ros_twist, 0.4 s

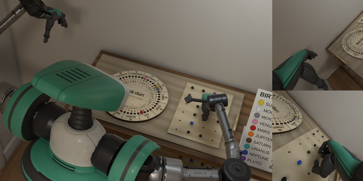R 591 -222 43, 0 1 -100, 89 45 0, 13, tips 18 27 107, 17 67 108, 6 44 74, -9 40 66, -22 39 60. L 431 397 287, 0 1 -100, -100 0 0, 96, tips 15 12 123, 21 -106 124, 4 -106 125, -13 -107 122, -28 -104 102. Base. Camera -614 -561 1414, 61 33 -72, 53 -85 5

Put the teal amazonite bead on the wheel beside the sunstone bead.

right_twist: {linear: {x: 0.019, y: -0.036, z: -0.014}, angular: {x: 0.00, y: 0.00, z: 0.01}}
right_gripper: {position: 0.013}
right_thumb: {thumb_x: 0.000, thumb_y: 0.000, thumb_z: 0.000}
right_index: {index_x: 0.000, index_y: 0.000, index_z: 0.000}
right_middle: {middle_x: 0.000, middle_y: 0.000, middle_z: 0.000}
right_ring: {ring_x: 0.000, ring_y: 0.000, ring_z: 0.000}
right_little: {little_x: 0.000, little_y: 0.000, little_z: 0.000}
left_twist: {linear: {x: 0.000, y: 0.000, z: 0.000}, angular: {x: 0.00, y: 0.00, z: 0.00}}
left_gripper: {position: 0.096}
left_thumb: {thumb_x: 0.000, thumb_y: 0.000, thumb_z: 0.000}
left_index: {index_x: 0.000, index_y: 0.000, index_z: 0.000}
left_middle: {middle_x: 0.000, middle_y: 0.000, middle_z: 0.000}
left_ring: {ring_x: 0.000, ring_y: 0.000, ring_z: 0.000}
left_little: {little_x: 0.000, little_y: 0.000, little_z: 0.000}
cmd_vel: {linear: {x: 0.000, y: 0.000}, angular: {z: 0.000}}
